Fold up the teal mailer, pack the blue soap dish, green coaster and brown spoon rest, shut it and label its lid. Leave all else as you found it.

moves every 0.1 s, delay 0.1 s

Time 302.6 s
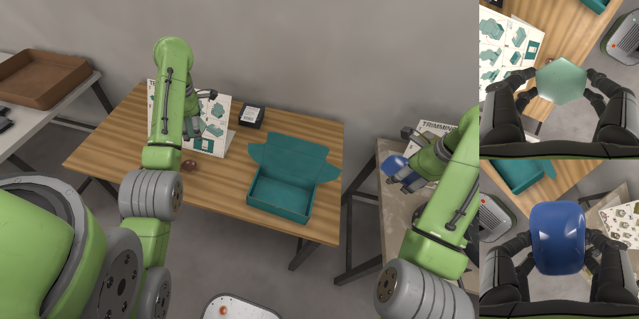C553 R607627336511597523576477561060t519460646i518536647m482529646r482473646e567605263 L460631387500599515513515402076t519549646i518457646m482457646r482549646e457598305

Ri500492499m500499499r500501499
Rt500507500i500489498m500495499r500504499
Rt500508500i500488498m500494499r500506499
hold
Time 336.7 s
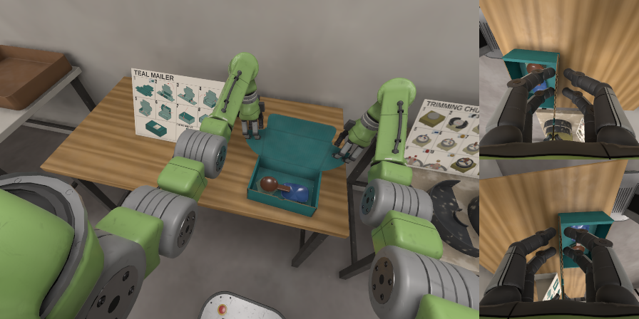C553 R585656377479598502469495405008t519490647i518514646m482512647r482488647e573605303 L512655401519598490526505597009t518513646i518488647m482487647r482512647e477600332

Rt500505500i500495500m500495500r500506500 Lt500496500i500505500m500499500r500494500
Rt500501500i500495500m500498500r500505500 Lt500496501i500506500r500495500
Ri500495500m500500499 Lt500496501m500498500
Rt500506498i500495498m500493497r500506497 Lt500499500i500502499m500502500r500498499
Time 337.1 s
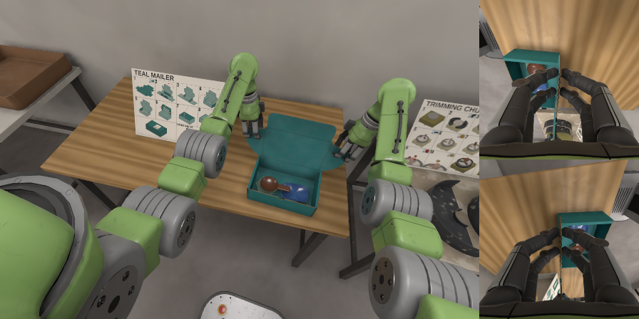C553 R585655377479598502469495405001t519493647i518510647m482510647r482493647e573605303 L512655401519598491526504597001t518509647i518492648m482487647r482506647e477600333

Rt500513494i500488494m500484493r500514492 Lt500494496i500511494m500511496r500490495
Rt500518491i500480489m500476488r500522487 Lt500489493i500520489m500519491r500482490
Ri500478488m500476488 Lt500485491i500524486m500522488r500477487
Lt500485492i500523487m500521489
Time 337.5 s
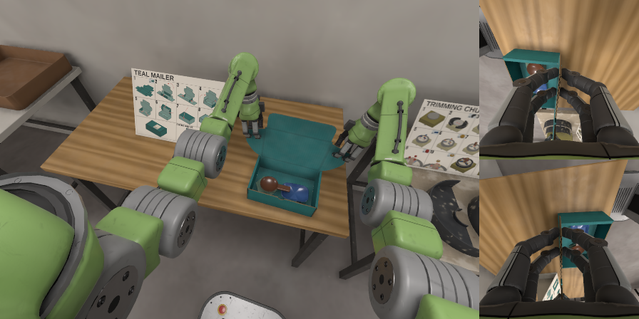C553 R585656377479598502469495405000t519496647i518509646m482509646r482495646e573605303 L512656401519598490526505597000t518507646i518494646m482491646r482504646e477600333

Lm500520490r500479488
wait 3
L499498498
R499498498 L499497497
R499497498
hold
hold
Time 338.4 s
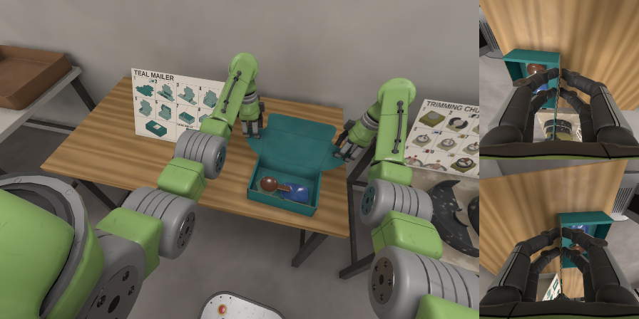C553 R584655377479598502469495405000t519496647i518509646m482509646r482495646e573605303 L512655400519598491526504597000t518507646i518494646m482491645r482504646e477601332

hold
R496499491501518499500 L498498492501486500500
R493498485502536498500 L498498485502471500500
R489499481501545498500 L499499480502460501500
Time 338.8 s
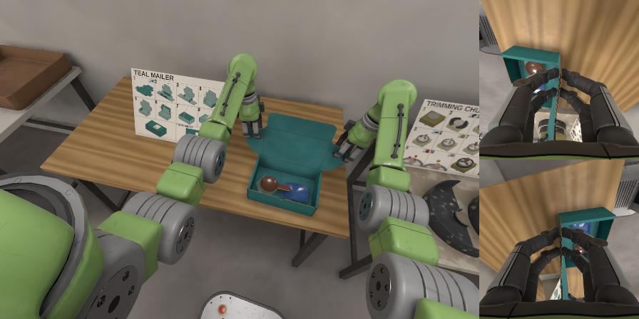C553 R583655374482598508447497415000t519496647i518509646m482509646r482495646e571612297 L511655398520598496506503600000t518507646i518494646m482491646r482504646e475605326

R486497484500547499500 L502497480501455501500
R484499488499548500500 L505499482500452501500
R483500492499548500500 L509500484500451501500
R482501494501548499500 L512501485502452500500
